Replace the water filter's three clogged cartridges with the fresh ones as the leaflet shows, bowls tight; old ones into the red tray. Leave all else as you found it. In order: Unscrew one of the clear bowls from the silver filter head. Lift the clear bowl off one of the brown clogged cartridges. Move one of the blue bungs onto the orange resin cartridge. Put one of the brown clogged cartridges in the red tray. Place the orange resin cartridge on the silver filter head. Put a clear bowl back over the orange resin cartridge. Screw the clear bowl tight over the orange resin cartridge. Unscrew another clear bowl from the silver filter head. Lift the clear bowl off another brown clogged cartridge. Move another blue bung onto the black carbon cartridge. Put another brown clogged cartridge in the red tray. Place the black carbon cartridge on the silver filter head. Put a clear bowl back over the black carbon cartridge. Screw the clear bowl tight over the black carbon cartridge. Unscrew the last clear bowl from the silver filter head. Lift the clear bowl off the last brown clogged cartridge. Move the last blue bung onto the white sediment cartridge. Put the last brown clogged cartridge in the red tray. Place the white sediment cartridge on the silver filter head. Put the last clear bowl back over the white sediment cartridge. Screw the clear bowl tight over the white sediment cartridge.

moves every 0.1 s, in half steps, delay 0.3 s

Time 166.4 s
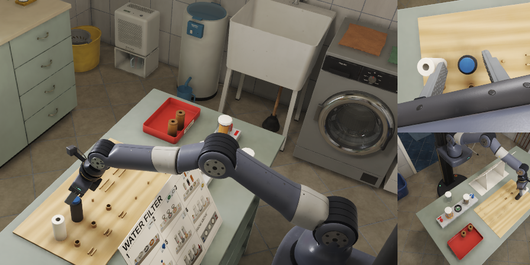C539 R429769482455588511524500597060e534692455

R502512501
R502528501
R502548501
R503556499
R504552500
R504536502
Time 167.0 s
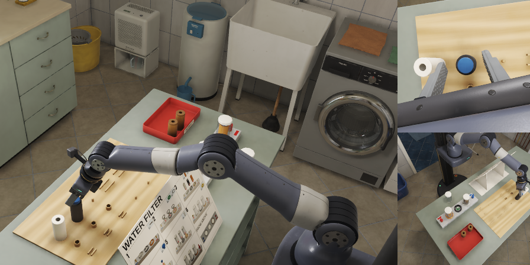C539 R429775482455588511524500597060e533695455

R502518501
R502504501
hold
R502498501500500500460
R502498501500500500460
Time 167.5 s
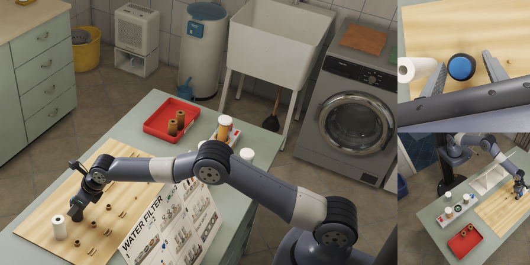C539 R429784482455588511524500597060e532699456

R503498499500500500460
R504498500500500500460
R502498501500500500460
R502498501
hold
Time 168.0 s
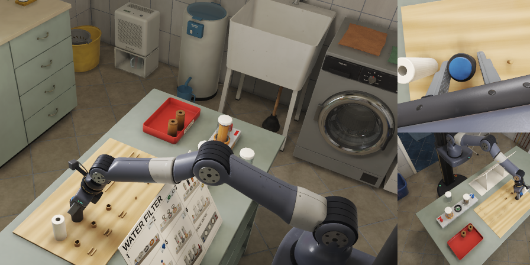C539 R429784482455588511524500597037e532699456

hold
R504482500
R504462502
R505436503
R510418507500502500500
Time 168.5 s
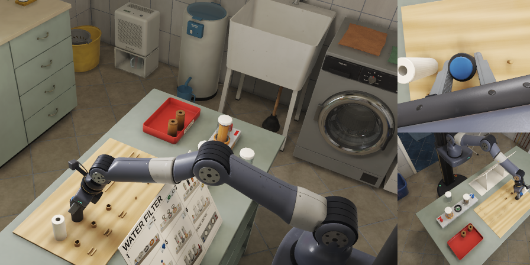C539 R430781482455588511524500597037e532699456

R533412524500506500500
R558420542498512499500
R575434557499516497500
R582448562499516497500
R587454564499516497500
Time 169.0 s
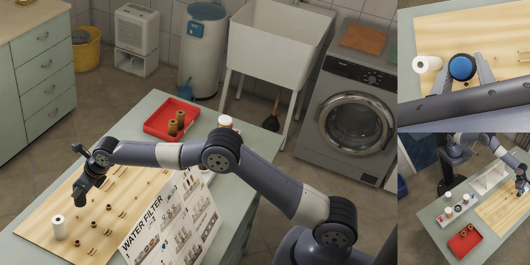C539 R436763487455588513529500596037e539683457

R587456564497518497500
R587456564499518497500
R585456563499518497500
R589456565499518497500
R587460564501518498500
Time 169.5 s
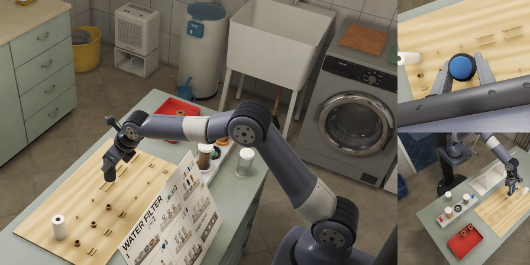C539 R458751503460590519543501590037e554665462

R587466564501518498500
R591472566501520498500
R593484567501520498500
R593490567500518500500
R593496567500518500500
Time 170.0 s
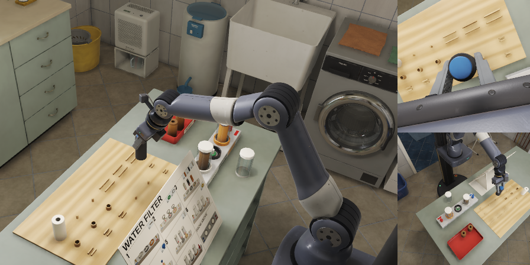C539 R482741521465590525559500581037e568654465

R594498568500520500500
R594498569503520499500
R592498569503520499500
R594502568502520501500
R593504567502518501500
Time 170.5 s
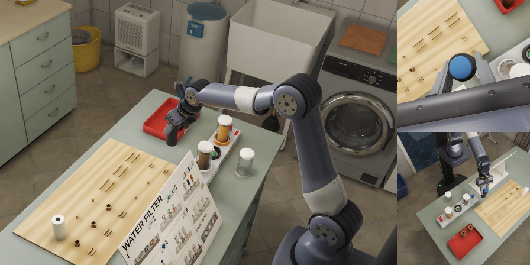C539 R510740542470590532573500568037e580650469

R594510568502518501500
R587522564504518502500
R576546555504516502500
R565568545502514501500
R547580532502510501500
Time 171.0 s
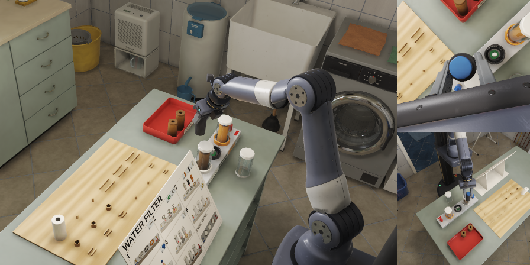C539 R532743558475589538583500556037e588649476

R530578520502506501500
R519562511500504500500
R515542507500504500500
R507518503
hold
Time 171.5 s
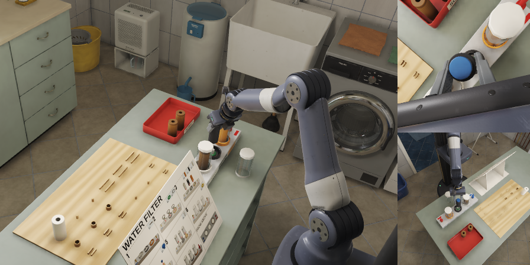C539 R543762567477589540587500549037e588656486

hold
R501498498
hold
hold
R500498496
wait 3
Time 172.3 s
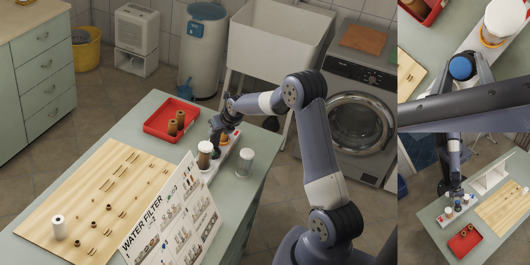C539 R544765567478588541588500548037e587657488

R503512499
R503524499
R501528498
R501526498
R501524498
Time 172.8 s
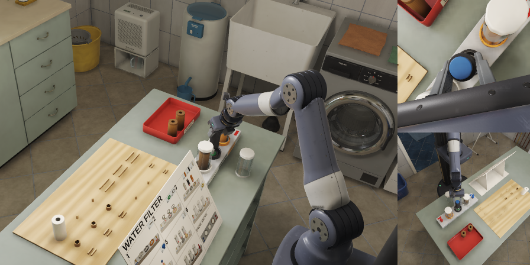C539 R544768567478588541588500548037e587658489

R501522498
R501522498
R501520498
R501510498
hold
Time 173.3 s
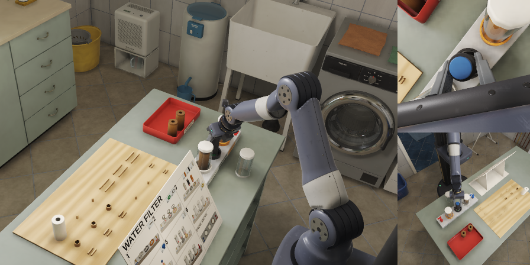C539 R544775567478588541588500548037e585662492

hold
R503502499500500500521
hold
R501500498
hold
R501498498
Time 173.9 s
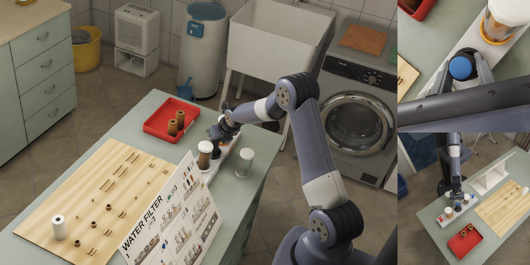C539 R544776567478588541588500548044e585663493

hold
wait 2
R501484498
R501464498500500500522
R501442498
R503426499500498500500
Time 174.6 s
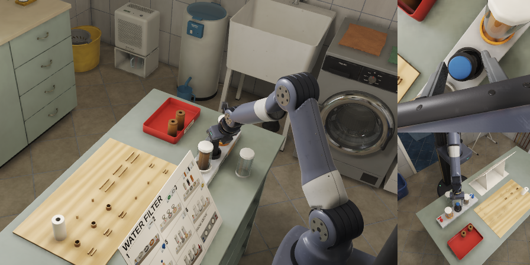C539 R544775567478588541588500548058e585662492

R508412497499494497500
R517414492495490491500
R529448485493482486500
R540490479490476482500
R546514477487474481500
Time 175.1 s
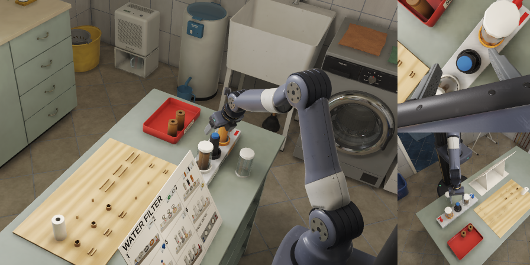C539 R546754566479590538585497553080e590653483

R546518477487472481500
R546520477486470483500
R546518477486470483500
R544518476488472483500
R547518475487470485500
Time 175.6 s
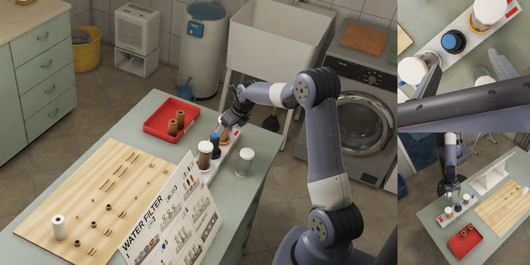C539 R557757560486596524569492572080e594652484

R547516475484470486500
R543516478484472486500
R540514481485474489500
R535514481486476492500
R527510484490482493500
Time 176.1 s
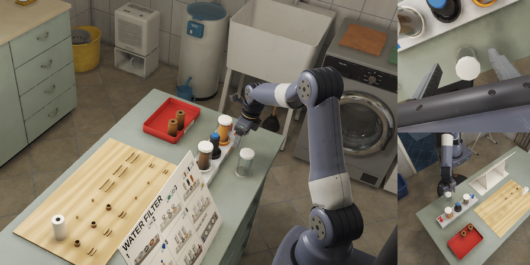C539 R569762554495599509545494589080e596653486

R518506489494488495500
hold
R503500499
hold
hold
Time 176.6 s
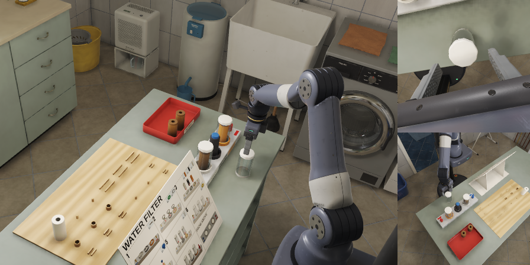C539 R575765551500600500532500595080e598654488

R499514497
R500532496
R500550496
R499560497
R501556498
R501540498
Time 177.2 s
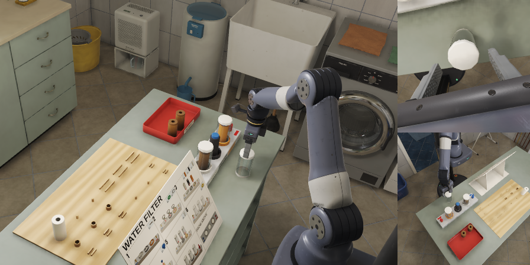C539 R575771551500600500532500595080e596656491

R501520498
hold
hold
R501498498500500500460
R501498498500500500460
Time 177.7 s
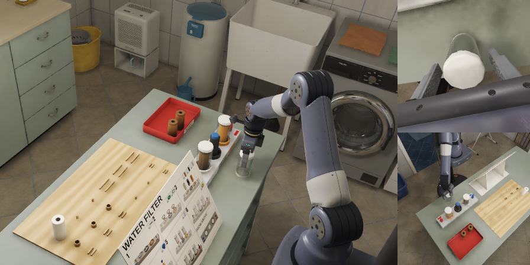C539 R575780551500600500532500595080e595661495

R501498498500500500460
R500500500500500500460
R500500500500500500460
R500500500500500500490
R501500498500500500490
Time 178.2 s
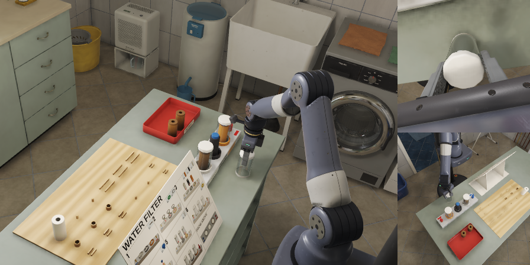C539 R575780550500600500532500595055e595661495

R501500498502500501490
hold
R500500500500500500500
hold
hold
hold
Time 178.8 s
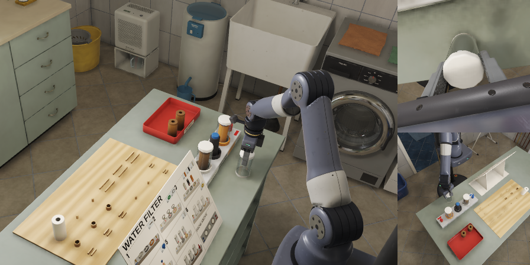C539 R575780551500600500532500595055e595661495

R501486498
R501470498
R500450500
R497432501500496500500
R484420506500488500500
R469418514500480500500
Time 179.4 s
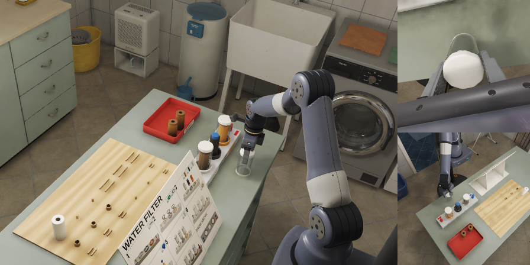C539 R575776550500600500532500595055e596658493

R460424521500472500500
R455438521500468500500
R453444520500466500500
R455446521500466500500
R454452523500466500500
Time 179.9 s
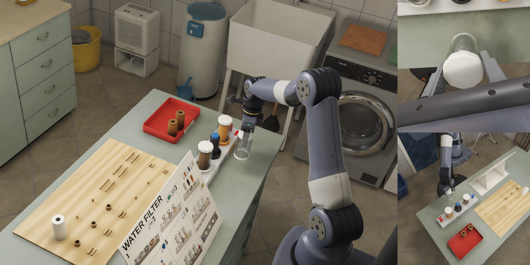C539 R568756554500600500515500599055e595654487

R452462522500468500500
R452474522500468500500
R455482521502468501500
R458488520502470501500
R467492515500476500500
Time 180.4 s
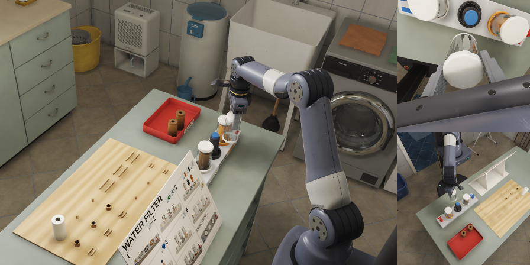C539 R555743560500600500483500599055e589658489

R475496511499482502500
R483496508501486503500
R492496503
hold
hold
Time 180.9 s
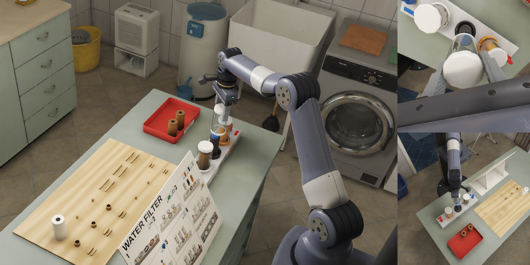C539 R545741565500600500461500592055e585663493

hold
R503514499
R503530499
R503548499
R501560498
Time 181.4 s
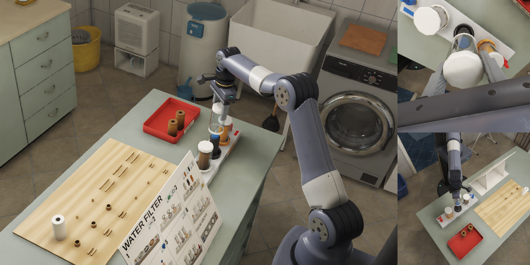C539 R545742565499600500459499591055e584663493

R501568498
R501568498
R501562498
R501550498
R501538498
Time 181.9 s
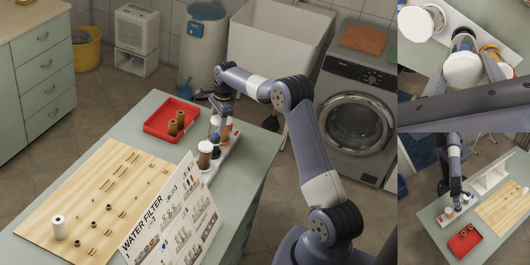C539 R545759565500600500459500591055e582668497

R503524499
R503510499
R502502496
hold
hold
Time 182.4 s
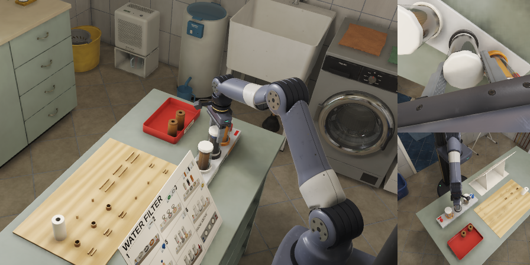C539 R545768566499600500459500591055e581672499

R502502496500546500500
R502502496500592500500
R502502496500610500500
R502502496498610499500
R501502498498612499500
R501502498500614500500
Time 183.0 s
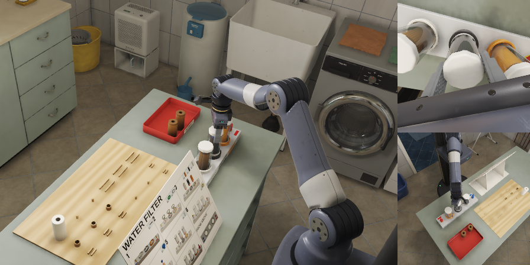C539 R545768566500600500512500599055e581672499

R501502498500612500500
R501502498499612502500
R501502498499612502500
R501502498499612502500
R501502498499612502500
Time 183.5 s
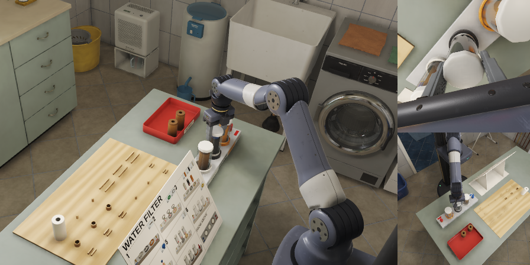C539 R545768566500600501595500531055e581672499

R501502498499610502500
R501502498499610502500
R501502498499614502500
R501502498499612502500
R501502498501610503500
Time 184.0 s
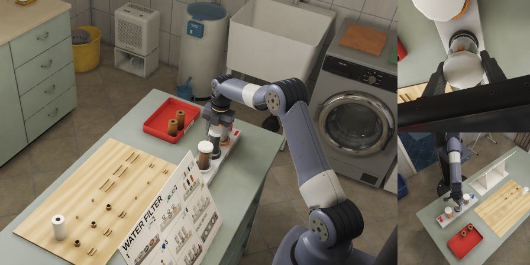C539 R545769566501600500574500433055e581672499

R502502496501612503500
R502502496501612503500
R503502497502612501500
R503502497502608501500
R503502497502582501500
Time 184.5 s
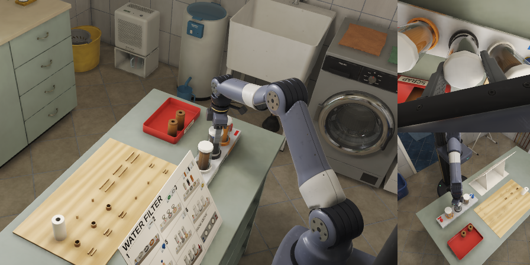C539 R545769566500600500491500400055e581672499

R502504496502554501515
R502504496500528500509
hold
hold
R503496499502492501500
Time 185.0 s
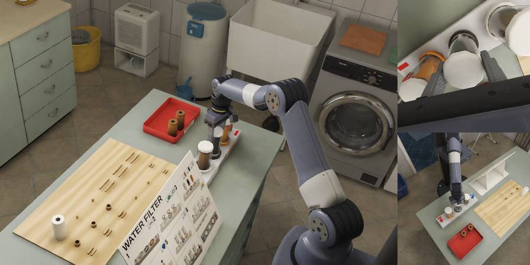C539 R545770565500600499432499427064e581672500

R503496499502454501500
R501498498502414501500
R500498500500396500500
R500498500500392500500
R503498499500392500500
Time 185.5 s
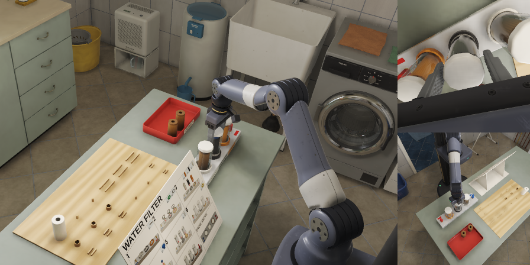C539 R545769565500600500460500408064e581672499

R502498496500392500500
R501498498500394500500
R501498498500390500500
R503500499500392500500
R501500498500392500500
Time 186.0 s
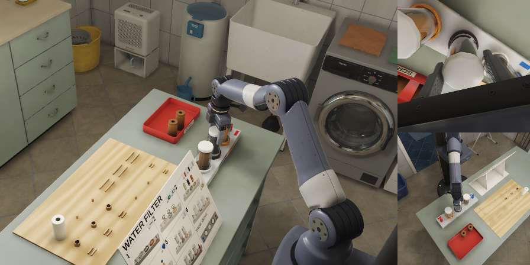C539 R545769565500600500556500417064e581672499

R501498498500392500500
R501498498500394500500
R503498499500392500500
R503498499500392500500
R501498498500390500500
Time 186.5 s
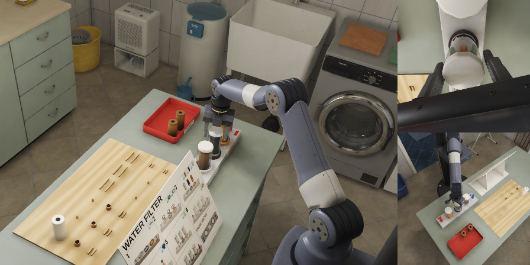C539 R545769565500600500600500504064e581672499

R501498498500394500500
R501498498500394500500
R501498498500394500500
R501498498500392500500
R501500498500390500500
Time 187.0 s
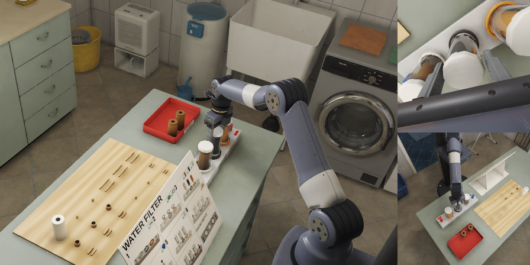C539 R545769565500600500541500591064e581672500

R503500499500390500500
R503498499502392501500
R501498498502394501500
R501498498500398500500
R501498498500418500500
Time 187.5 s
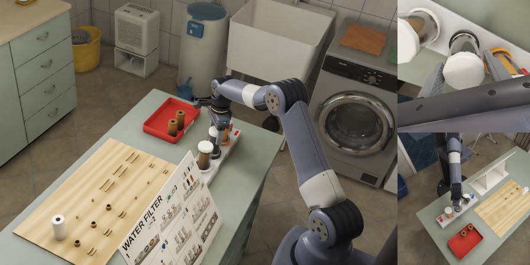C539 R545769565500600500452500588064e581672499

R501498498500450500500
R501498498500476500500
hold
hold
R503498499500500500460
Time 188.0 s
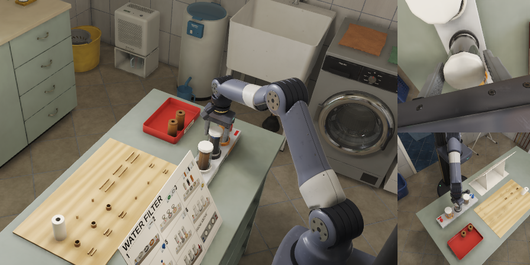C539 R545769565500600500410500543064e581672499

R503498499500500500460
R501498498500500500460
R501498498500500500460
R501498498500500500490
R501498498500500500490
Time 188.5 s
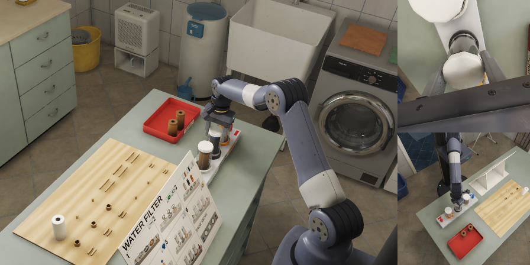C539 R545769566500600500409500542056e581672499

R501498498500500500490
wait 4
R503500499500546500500
R503500499500592500500
R501500498500610500500
R501500498500610500500
R502500496500610500500
R502500496500610500500
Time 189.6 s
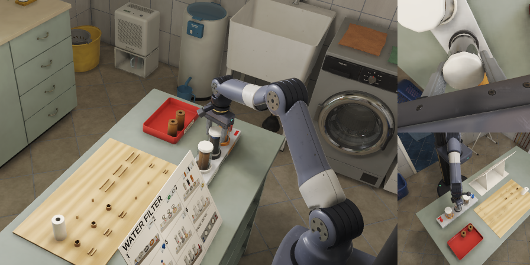C539 R545769566500600500436500577055e581672500

R503500497500612500500
R503500497500610500500
R502500496500610500500
R502500496500612500500
R502500496500612500500
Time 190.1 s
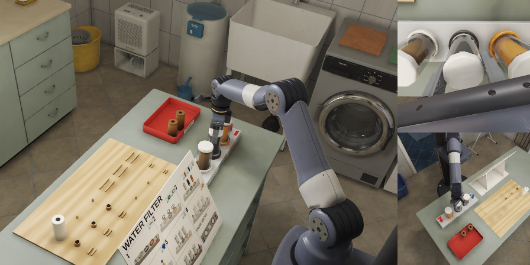C539 R545769566500600500534500594055e581672500

R502500496500612500500
R502500496500612500500
R502500496500612500500
R502500496500612500500
R502500496500610500500
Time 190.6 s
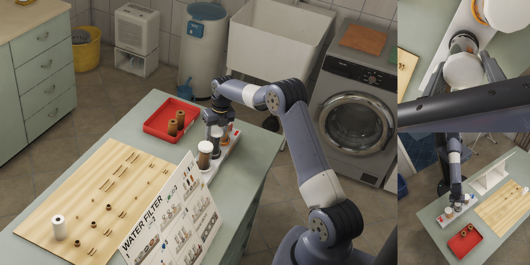C539 R545770566500600500598500518055e581672500

R502500496500610500500
R502500496500612500500
R502500496500610500500
R502500496500610500500
R502500496500612500500
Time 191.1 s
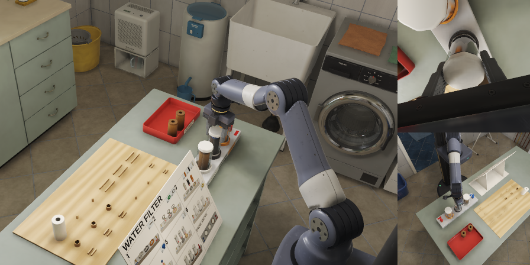C539 R545770566500600500565500424055e581672500

R502500496500610500500
R501500498500610500500
R501500498500606500500
R501500498500580500500
R501500498500552500514
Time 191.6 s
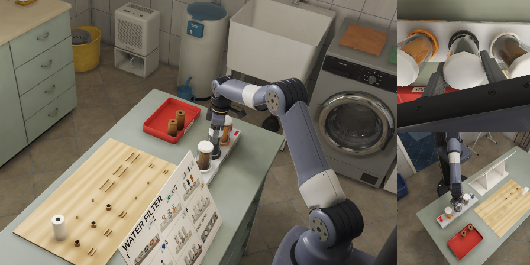C539 R545770566500600500458500409055e581672500

R501500498500524500509
R501500498500508500500
hold
R501496498502492501500
R501496498502454501500
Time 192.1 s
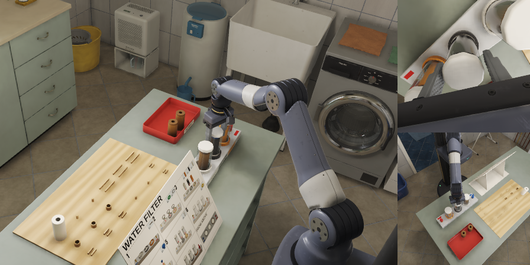C539 R545770565500600500424500435064e581673500

R501498498500412500500
R503500499500394500500
R503498499500390500500
R501498498500388500500
R501498498500390500500
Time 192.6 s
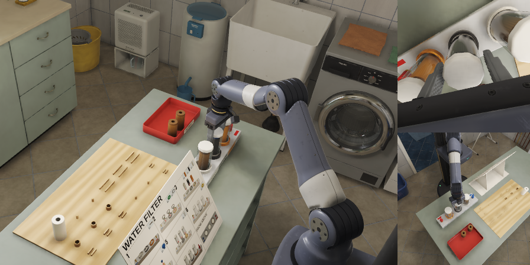C539 R545770565500600500458500409064e581672500

R501498498500390500500
R501498498500390500500
R501498498500388500500
R501498498500390500500
R503498499500390500500
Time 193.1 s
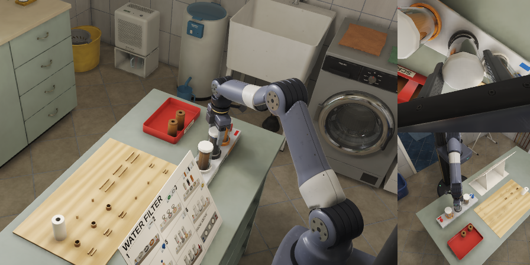C539 R545770565500600500557500418064e581672500

R503498499500390500500
R501498498500390500500
R501498498500388500500
R501498498500390500500
R501500498500390500500
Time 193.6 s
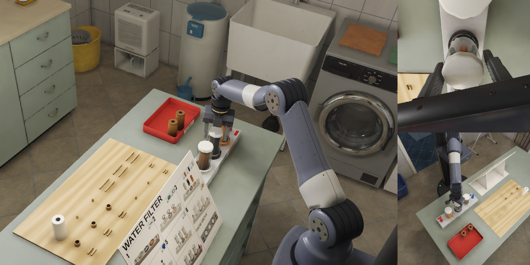C539 R545770565500600500600500508064e581672500

R501500498500390500500
R501498498500390500500
R503498499500390500500
R503498499500390500500
R501498498500390500500
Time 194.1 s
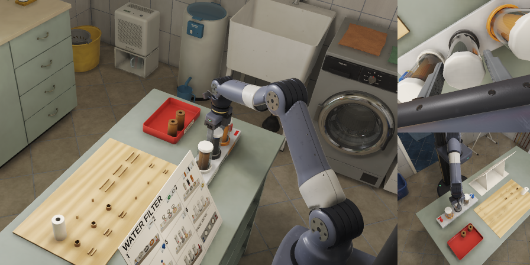C539 R545770565500600500544500590064e581672500

R501498498502390501500
R501498498502390501500
R503498499500394500500
R501498498500418500500
R501500498500448500500
